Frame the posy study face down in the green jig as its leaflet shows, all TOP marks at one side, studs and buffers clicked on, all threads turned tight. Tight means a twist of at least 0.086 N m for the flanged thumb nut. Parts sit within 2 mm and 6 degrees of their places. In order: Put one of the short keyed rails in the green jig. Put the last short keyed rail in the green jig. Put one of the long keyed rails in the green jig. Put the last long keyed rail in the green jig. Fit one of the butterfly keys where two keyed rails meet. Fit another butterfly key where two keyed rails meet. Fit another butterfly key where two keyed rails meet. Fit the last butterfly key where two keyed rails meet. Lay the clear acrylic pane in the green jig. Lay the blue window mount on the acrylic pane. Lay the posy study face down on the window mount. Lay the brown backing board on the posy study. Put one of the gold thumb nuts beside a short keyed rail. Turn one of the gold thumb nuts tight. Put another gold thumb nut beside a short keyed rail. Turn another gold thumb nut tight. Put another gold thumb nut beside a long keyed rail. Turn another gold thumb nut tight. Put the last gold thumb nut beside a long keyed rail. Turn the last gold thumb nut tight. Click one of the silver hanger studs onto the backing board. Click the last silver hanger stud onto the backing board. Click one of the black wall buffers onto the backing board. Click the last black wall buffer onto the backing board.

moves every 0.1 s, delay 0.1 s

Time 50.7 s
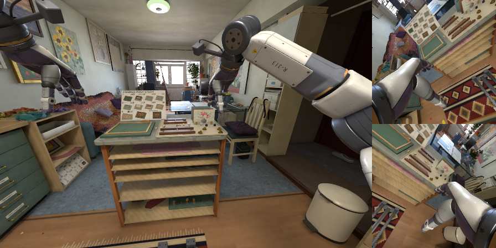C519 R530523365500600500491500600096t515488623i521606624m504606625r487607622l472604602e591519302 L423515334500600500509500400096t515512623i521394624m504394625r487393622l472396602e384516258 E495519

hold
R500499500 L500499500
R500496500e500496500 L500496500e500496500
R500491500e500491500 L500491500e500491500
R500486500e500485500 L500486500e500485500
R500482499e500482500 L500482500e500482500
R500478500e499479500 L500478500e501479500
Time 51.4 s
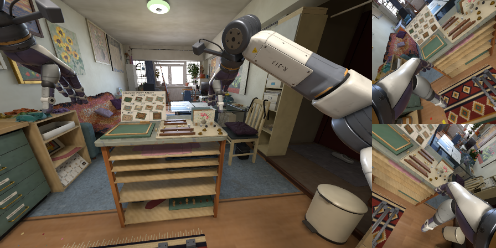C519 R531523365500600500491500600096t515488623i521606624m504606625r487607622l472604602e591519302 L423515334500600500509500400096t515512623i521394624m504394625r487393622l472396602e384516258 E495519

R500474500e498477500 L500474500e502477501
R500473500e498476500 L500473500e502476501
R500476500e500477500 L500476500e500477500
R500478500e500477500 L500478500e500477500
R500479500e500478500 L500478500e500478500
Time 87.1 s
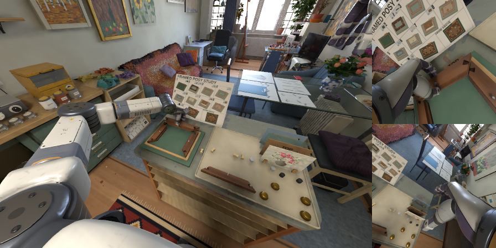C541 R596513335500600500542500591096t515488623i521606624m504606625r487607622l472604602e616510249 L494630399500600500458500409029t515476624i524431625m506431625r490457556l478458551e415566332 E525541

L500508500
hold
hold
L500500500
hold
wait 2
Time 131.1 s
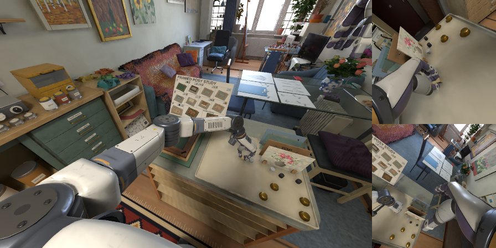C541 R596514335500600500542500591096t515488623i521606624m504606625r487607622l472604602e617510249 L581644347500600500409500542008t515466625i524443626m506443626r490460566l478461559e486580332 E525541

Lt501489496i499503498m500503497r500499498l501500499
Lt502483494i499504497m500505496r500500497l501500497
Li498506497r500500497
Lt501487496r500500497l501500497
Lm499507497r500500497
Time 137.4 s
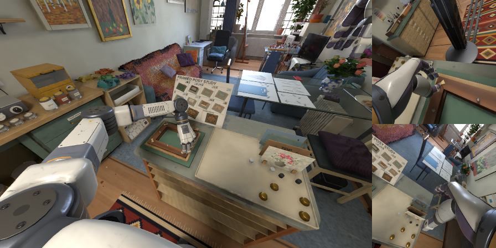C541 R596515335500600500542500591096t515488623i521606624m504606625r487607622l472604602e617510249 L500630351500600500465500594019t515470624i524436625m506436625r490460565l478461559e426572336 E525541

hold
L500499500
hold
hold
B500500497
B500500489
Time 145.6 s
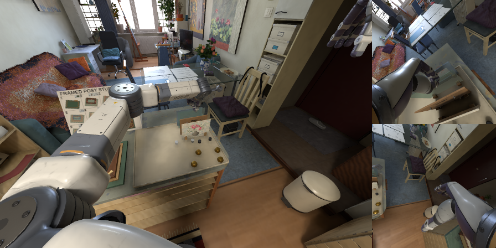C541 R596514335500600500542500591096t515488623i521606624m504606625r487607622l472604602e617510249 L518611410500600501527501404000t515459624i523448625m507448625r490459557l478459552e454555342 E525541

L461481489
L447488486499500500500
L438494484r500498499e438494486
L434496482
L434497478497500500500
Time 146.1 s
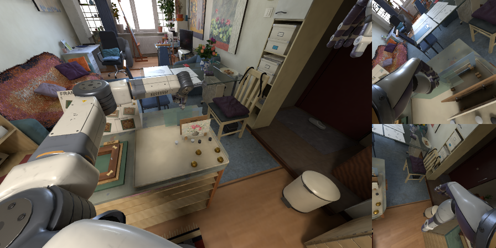C541 R596514335500600500542500591096t515488623i521606624m504606625r487607622l472604602e617510249 L494603404500600501527500404000t515459624i523448625m507448625r490458556l478458551e431551339 E525541

L437498475495500499500
L439499472492500498500
L439501468489500498500
L439502466488500497500e453499461
L440503465487500497500
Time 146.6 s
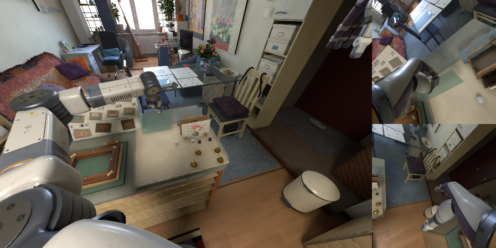C541 R596514335500600500542500591096t515488623i521606624m504606625r487607622l472604602e617510249 L465603391503600491527490404000t515459624i523448625m507448625r490457556l478458551e401552324 E525541

L441503464487500497500
L442503464486500497500
L441503464486500496500
L440503465486500496500
L440503464487500497500
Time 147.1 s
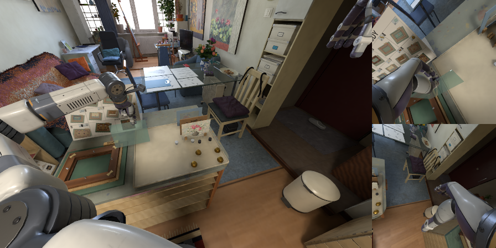C541 R596514335500600500542500591096t515488623i521606624m504606625r487607622l472604602e617510249 L432604370510594467525465410000t515459624i523448625m507448625r490457556l478458551e381554301 E525541

L440503464487500497500
L441503465487500497500
L442503465487500497500
L446505467488500497500
L452508471489500497500e495505476
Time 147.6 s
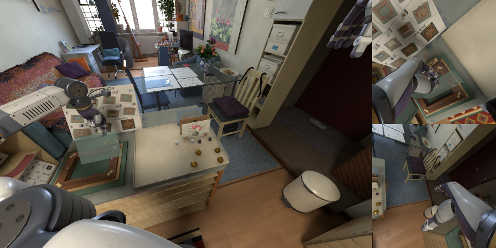C541 R596514335500600500542500591096t515488623i521606624m504606625r487607622l472604602e617510249 L405605353515584448523446419000t515459624i523448625m507448625r490457556l478458551e372557280 E525541

L465512478492500498500
L479516487495500499500
L490517494497500500500
L497513499
L499508500
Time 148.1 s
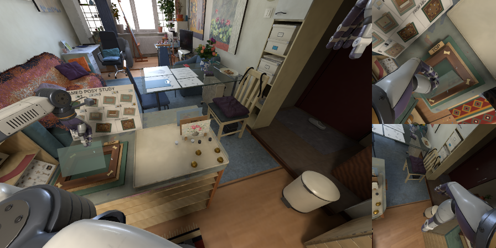C541 R596515335500600500542500591096t515488623i521606624m504606625r487607622l472604602e617510249 L389612342518577438521436426000t515459624i523448625m507448625r490457556l478458551e371558272 E525541

hold
hold
hold
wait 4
L500502500500499499500
L499505501500499498500
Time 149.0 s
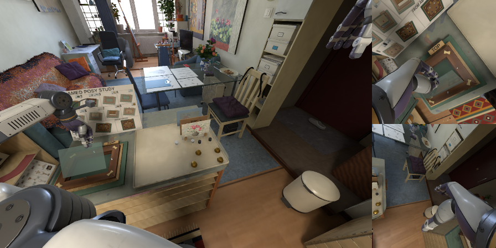C541 R596515335500600500542500591096t515488623i521606624m504606625r487607622l472604602e617510249 L389614342518577438521436426000t515459624i523448625m507448625r490457556l478458551e370558272 E525541

L498507501501500498500
L499507500501500498500
L499506500
L499505500
L498503500
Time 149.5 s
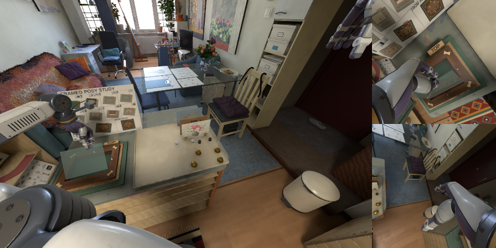C541 R596514335500600500542500591096t515488623i521606624m504606625r487607622l472604602e617510249 L388617342520577439519436426000t515459624i523448625m507448625r490457556l478458551e370558272 E525541

L497501499
hold
L499501499
L502505500499500502500
L505509500499500504500
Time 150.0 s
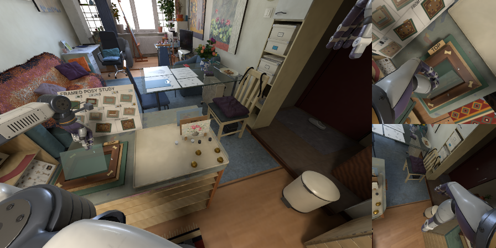C541 R596514335500600500542500591096t515488623i521606624m504606625r487607622l472604602e617510249 L387618342521577439519436426000t515459624i523448625m507448625r490457556l478458551e370558272 E525541

L506508499499500504500
L504505496
L502502496
L501501497
hold
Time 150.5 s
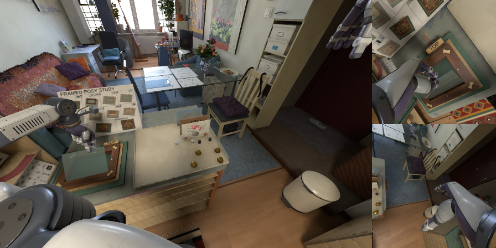C541 R596515335500600500542500591096t515488623i521606624m504606625r487607622l472604602e617510249 L389621341517577438522436427000t515459624i523448625m507448625r490457556l478458551e370558272 E525541

L500500499
hold
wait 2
Lt503483493i498509496m499508496
Lt499500500i500501500m500501500
Lt500502500i500498500m500498500
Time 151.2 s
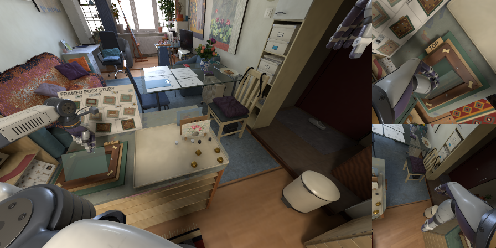C541 R596514335500600500542500591096t515488623i521606624m504606625r487607622l472604602e617510249 L389621340517577438522436426000t515459624i524448625m507448625r490457556l478458551e370558272 E525541

Lt500504500i499496500m500496500
Lt500507500i500491500m500492500r500501502l500501501
Lt500507500i500491500m500492500r500503503l501502505
Lt500504500i500495500m500495500r500501505l500501504
Lm500499500r500501503l501502504
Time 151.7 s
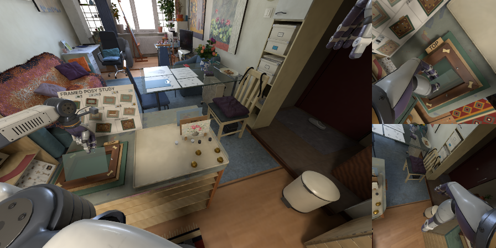C541 R596515335500600500542500591096t515488623i521606624m504606625r487607622l472604602e617510249 L389621340517577438522436426009t515466624i524441626m507441625r490458557l478459551e370558272 E525541

L499502503r500499504l500501504
L498505507r500500504l501501504
L497510512
L496516515r500500502
L496520515r500500502l500500501
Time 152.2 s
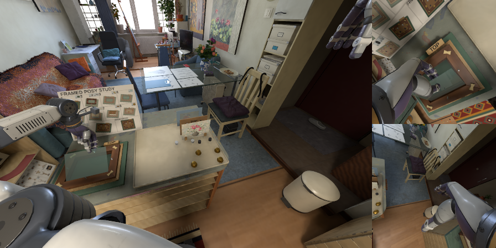C541 R596514335500600500542500591096t515488623i521606624m504606625r487607622l472604602e617510249 L389622342517577438522436426015t515468624i523438626m507438625r490459564l479461558e371557274 E525541

L496522513r500501501
L497521510r500501501
L498519508
L498513508
L498505508
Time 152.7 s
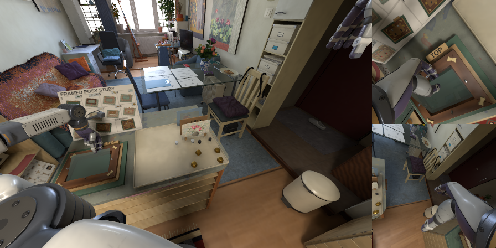C541 R596515335500600500542500591096t515488623i521606624m504606625r487607622l472604602e617510249 L387634349517577438522436427015t515468624i523438626m507438625r490460566l479461560e373557283 E525541

L497494508
L498481506
L499474505
L499474503
L499482502
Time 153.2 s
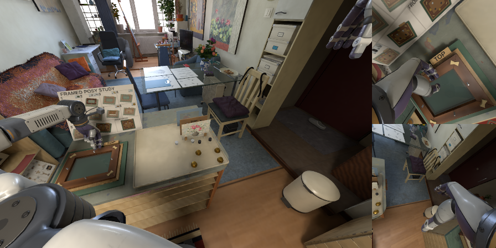C541 R596515335500600500542500591096t515488623i521606624m504606625r487607622l472604602e617510249 L386629353517577438522436426014t515468624i523438626m507439625r490460566l479461560e374557284 E525541

L500491501
hold
hold
hold
L507499503502500500500t500501500i500499500m500498500
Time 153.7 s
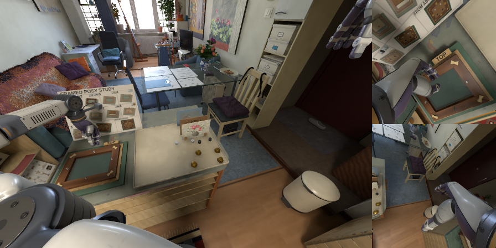C541 R596515335500600500542500591096t515488623i521606624m504606625r487607622l472604602e617510249 L386624353517577438522436426014t515468624i523438626m507439625r490460566l479461560e373557284 E525541

L516497508504500501500
L530495515507500502500
L543492521510500503500
L552490525512501504500
L556490527513501504500
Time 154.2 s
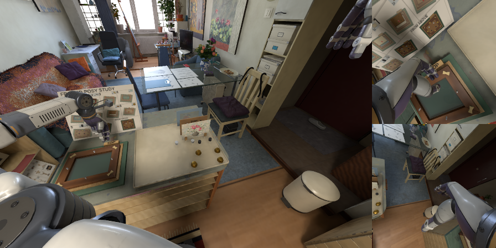C541 R596514335500600500542500591096t515488623i521606624m504606625r487607622l472604602e617510249 L399622361514584448524446420017t515469624i523437626m507437625r490460566l479461560e374556286 E525541

L558490529513500503500
L558490529512500503500
L558490528512500503500
Re500500501 L558490528511500502500e521495535
L558490528510501502500e526493538
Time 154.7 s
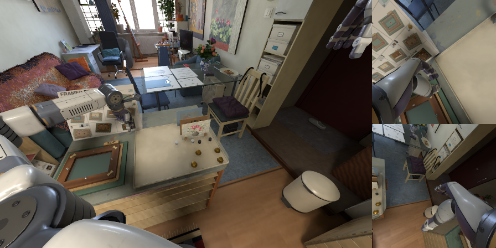C541 R596514335500600500542500591096t515488623i521606624m504606625r487607622l472604602e617510249 L429617376509594467526466410017t515469624i523437626m507437625r490460566l479461560e381556300 E525541

L558489530510501502500e530492539
L558491529509500502500e534493539
L558490529509500502500
L557491528508500502500
L558491529508500502500
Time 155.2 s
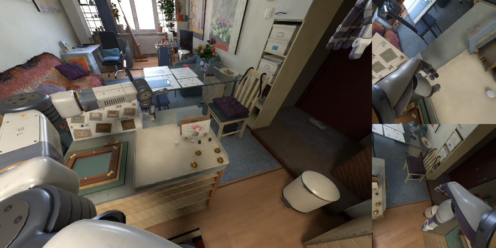C541 R596515335500600500542500591096t515488623i521606624m504606625r487607622l472604602e617511249 L458612391504598483527482405017t515469624i523437626m507437625r490460566l479461560e397552320 E525541

L558490529507500502500
L558490529507500502500e554493530
L558490529506500501500e556494526
L559490530506501501500e559495522
L558491529505500501500e562498518
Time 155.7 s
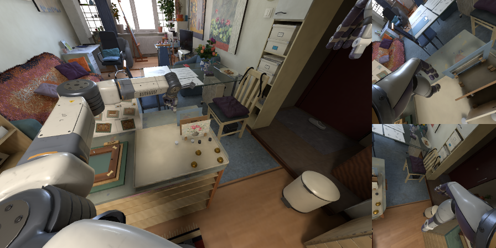C541 R596515335500600500542500591096t515488623i521606624m504606625r487607622l472604602e617511249 L488607407502600494527494404017t515469624i523437626m507437625r490460566l479461560e423550336 E525541

L556491529504500501500e564498513
L551495526503500501500
L542501522503500501500
L527509514
L514514508
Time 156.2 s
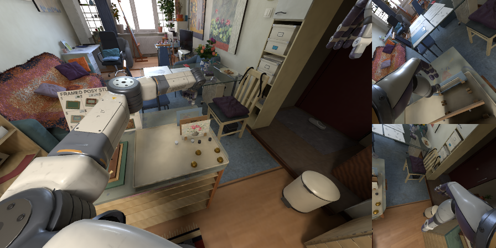C541 R596515335500600500542500591096t515488623i521606624m504606625r487607622l472604602e617511249 L513605420500600499527499404017t515469624i523437626m507437625r490460566l479461560e454550342 E525541

L504514504
L500510502
L499505501
hold
hold
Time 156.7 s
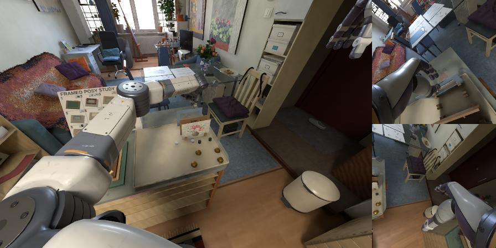C541 R596514335500600500542500591096t515488623i521606624m504606625r487607622l472604602e617511249 L516610422500600500527500404017t515469624i523437626m507437625r490460566l479461560e460553342 E525541

hold
hold
L500505499
L500509499
L500515499
L500516500t500496500i500506500m500505500
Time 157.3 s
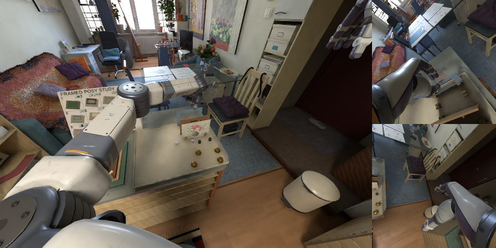C541 R596515335500600500542500591096t515488623i521606624m504606625r487607622l472604602e617511249 L516612421500600500527500404017t515469624i523437626m507437625r490460566l479461560e460554342 E525541

L500515500
L501510500t500496500i500506499m500505500
L501504500t500496500i500507499m500505500
Lm500505500
Lt500497500i500504500m500505500
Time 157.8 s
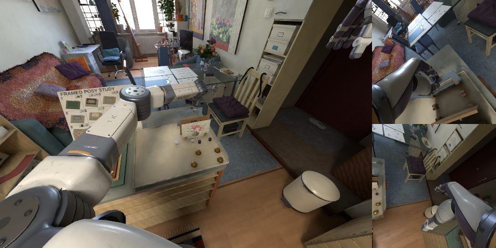C541 R596515335500600500542500591096t515488623i521606624m504606625r487607622l472604602e617511249 L516618421500600500527500404004t515464624i524446625m507444625r490460566l479461560e461557342 E525541

Lt500499500i500501500
Lt501488496i498505498m499505497r500500499l500500499
Lt503475488i497512494m499510493r500500497l501500497
Lt505466482i496516492m498514491
Lt504468483r500500497l501499497
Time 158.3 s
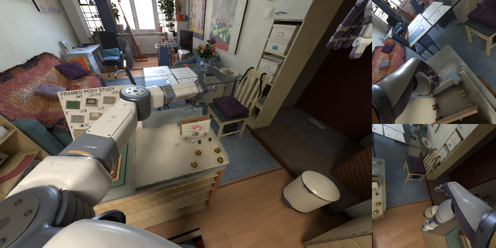C541 R596515335500600500542500591096t515488623i521606624m504606625r487607622l472604602e617511249 L516618421500600500527500404000t515461623i524448625m507448624r490460564l479461558e461557342 E525541

Li495517492m497514492r500500497l501499497
hold
Lr500500497l500500498
L500498500
L500493500r500499497l500500498
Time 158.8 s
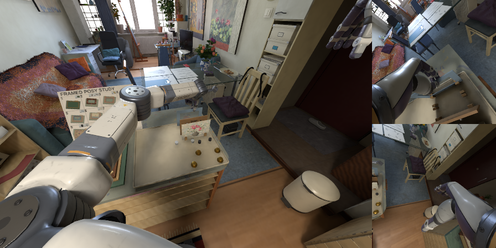C541 R596515335500600500542500591096t515488623i521606624m504606625r487607622l472604602e617511249 L516618421500600500527500404000t516460623i526449625m507448624r490460560l479460554e461557342 E525541

L499484499
Re500500500 L497475499e492485500
L487472496r499499499l500499499e481483500
L473476493e466484499
L457483489e450487497
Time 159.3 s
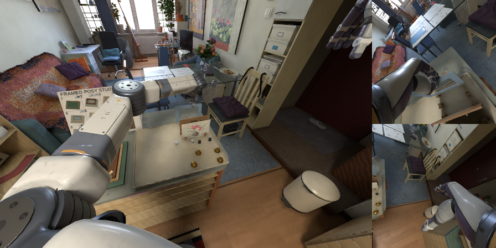C541 R596515335500600500542500591096t515488623i521606624m504606625r487607622l472604602e617511249 L512608420500600500527500404000t515460623i525450625m507448624r490459557l479460552e457553342 E525541

L443489485t505468483r500499499l500499499e437490492
L435494482e432494487
L433496480e432498481
L435497477497500499500e437499477
L436499471494500498500
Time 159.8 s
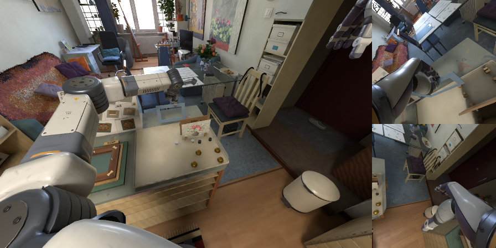C541 R596514335500600500542500591096t515488623i521606624m504606625r487607622l472604602e617511249 L483603412500600500527500404000t515460623i525450625m507448624r490458556l478458551e427548337 E525541

L440501466491500498500
L443501462489500497500
L444502460487500497500
L444503459487500497500
L445503459487500497500
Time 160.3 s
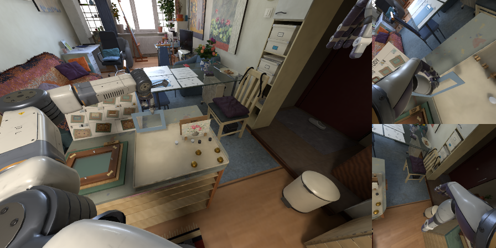C541 R596514335500600500542500591096t515488623i521606624m504606625r487607622l472604602e617511249 L453603392505598483527483405000t515460623i525450625m507448624r490458556l478458551e398550321 E525541

L445503458487500497500
L445503459487500496500i493517491r500499500
L445503459487500496500
L445503458487500497500
L445503458487500497500
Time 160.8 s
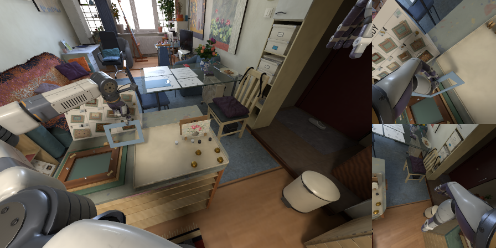C541 R596514335500600500542500591096t515488623i521606624m504606625r487607622l472604602e617511249 L424605370511592463525461411000t515460623i525449625m507448624r490457556l478458551e380555299 E525541

L445503459487500497500e485510460
L445503459487500497500e488512464
L448505461488500497500e490510466
L453508465489500497500e493507471
L465512474491500498500
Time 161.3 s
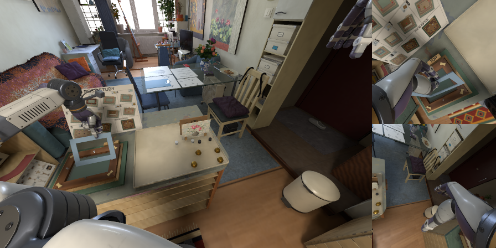C541 R596514335500600500542500591096t515488623i521606624m504606625r487607622l472604602e617510249 L397606348516581444522442422000t515460623i525449625m507448624r490457556l478458551e372559278 E525541

L478516484494500499500
L490516492
L496513497
L499508500
L500504501
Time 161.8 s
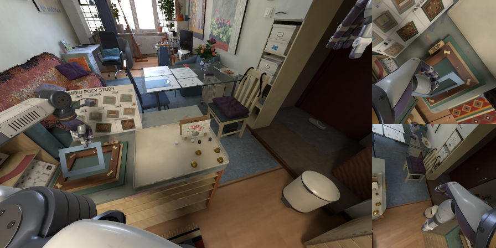C541 R596515335500600500542500591096t515488623i521606624m504606625r487607622l472604602e617511249 L389613342518577438521436426000t515460623i525449625m507448624r490457556l478458551e371561272 E525541

hold
hold
Lt506468483i494518490m498514492
hold
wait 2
L499502500500499500500
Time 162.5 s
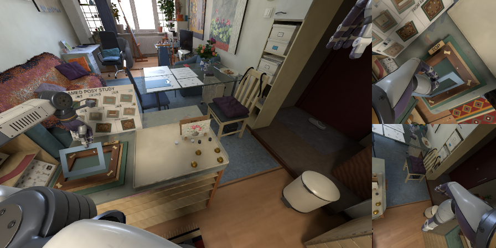C541 R596514335500600500542500591096t515488623i521606624m504606625r487607622l472604602e617511249 L389614342518577438521436426000t515460623i523449625m508448624r490457556l478458551e371561272 E525541

L499505501500497500500
L498507501499496501500
L498507501499496501500
L499507501500498501500
L500506501
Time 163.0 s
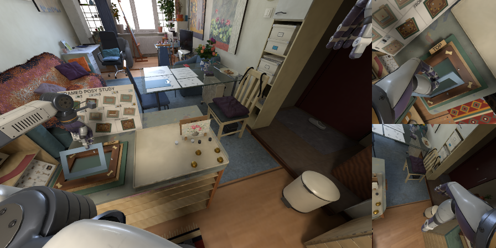C541 R596514335500600500542500591096t515488623i521606624m504606625r487607622l472604602e617511249 L388617342520576439526436428000t515460623i523449625m508448624r490457556l478458551e371560273 E525541

L498503500
L497501499
L497501499
L499501499
L502504500499500502500
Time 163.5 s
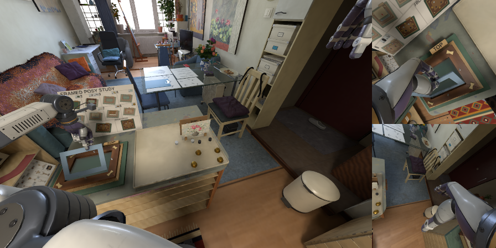C541 R596514335500600500542500591096t515488623i521606624m504606625r487607622l472604602e617511249 L387618342520577439526436428000t515460623i523449625m508448624r490457556l478458551e371560272 E525541

L505506500499500504500
L506506499499500504500
L504505497
L501503496
L500501497
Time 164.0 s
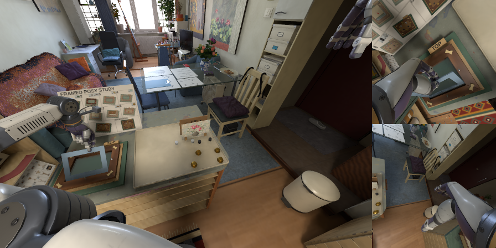C541 R596515335500600500542500591096t515488623i521606624m504606625r487607622l472604602e617511249 L389621341516577438529436429000t515460623i523449625m508448624r490457556l478458551e371560273 E525541

L500500498
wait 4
Lt503483493i498509496m498507496
Lt499500500i500501500m500501500
Lt500502500i500498500m500498500
Lt500504500i500496500m501496500
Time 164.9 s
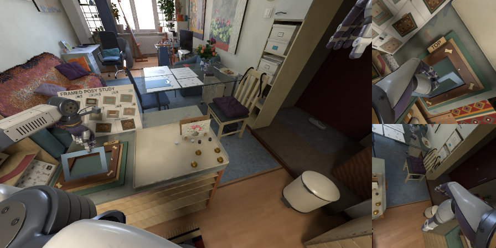C541 R596514335500600500542500591096t515488623i521606624m504606625r487607622l472604602e617511249 L389621341516577438529436428000t515461623i523449625m507447625r490457556l478458551e371560272 E525541

Lt500506500i500491500m500492500r500501502l500501501
Lt500506500i500492500r500500504l501503503
Lt500503500m499496500r500501504l501502505
Lm499499500
L500501502t500499500r500503504l500500502
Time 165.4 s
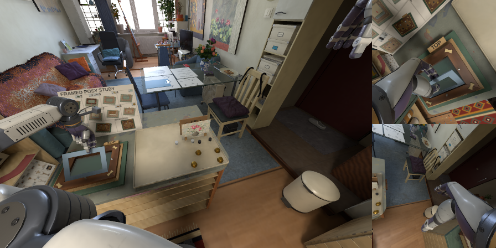C541 R596514335500600500542500591096t515488623i521606624m504606625r487607622l472604602e617511249 L389621341516577438529436428014t515468624i523439625m507439625r490458560l479461554e371560272 E525541

L498504506t500499501r500502504l500499503
L497509511r500501504l500500504
L496516515r500500502l500500503
L496520515r500500502
L496522513r500500501
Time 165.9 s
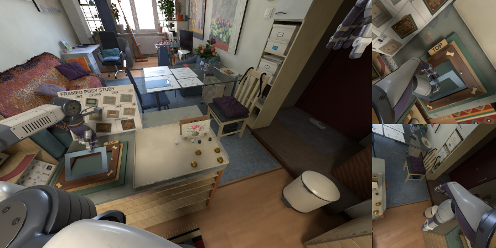C541 R596514335500600500542500591096t515488623i521606624m504606625r487607622l472604602e617511250 L388623344516577438529436429014t515468624i523439625m507439625r490460565l478461559e371559277 E525541

L497522510
L498521509
L498514508
L498506509
L497494508
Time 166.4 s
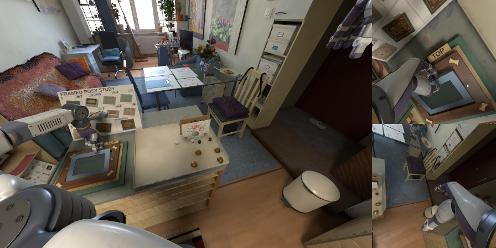C541 R596514335500600500542500591096t515488623i521606624m504606625r487607622l472604602e617511249 L386635350516577438529436429013t515467625i523439625m507439625r490460566l478461559e374558284 E525541

L498481506
L499474504
L499475503
L499482502e501505499
Le500505500
